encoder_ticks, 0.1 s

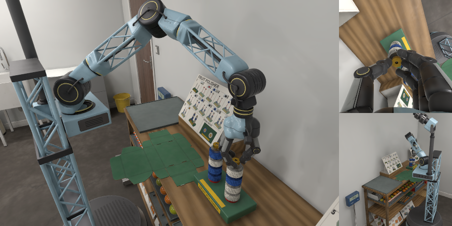R joints 32 53 -49 82 42 64 134, 434 -676 241, 0 0 -100, -74 67 0, 22, tips 0 -21 176, 30 12 176, 0 25 179, -30 11 176. Torso joints 630. Base. Camera -86 -1053 740, 48 75 -45, 83 -56 -5
2416,2648,1492,2983,2522,2780,3573,22,0,-21,176,30,12,176,0,25,179,-30,11,176,630,0,0,2048

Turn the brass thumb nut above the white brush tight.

2417,2645,1497,2986,2517,2777,3551,9,0,-20,175,30,12,176,0,24,179,-30,11,176,630,0,0,2048
